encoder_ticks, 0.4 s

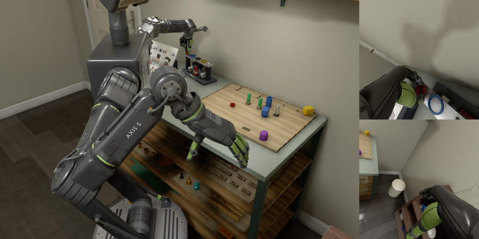R joints -34 75 79 119 89 -99 15, 315 -461 359, 0 0 -100, 100 0 0, 96, tips 15 -12 123, 21 106 124, 4 106 125, -13 107 122, -28 104 102. L joints 37 88 -49 48 62 -63 70, 267 847 141, 0 0 -100, 17 -98 0, 18, tips 15 -31 124, 24 -61 125, 6 -66 125, -10 -40 63, -21 -40 56. Torso joints 442. Base. Camera 243 -973 801, -2 84 -55, 100 1 -1
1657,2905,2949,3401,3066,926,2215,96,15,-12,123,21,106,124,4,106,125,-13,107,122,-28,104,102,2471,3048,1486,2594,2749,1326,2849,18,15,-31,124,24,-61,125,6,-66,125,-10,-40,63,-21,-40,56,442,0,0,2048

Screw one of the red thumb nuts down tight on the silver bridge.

1657,2906,2948,3401,3066,927,2215,96,15,-12,123,21,106,124,4,106,125,-13,107,122,-28,104,102,2409,3118,1424,2642,2914,1493,2679,2,17,-54,116,22,-52,121,5,-53,121,-10,-40,58,-21,-40,53,442,0,0,2048
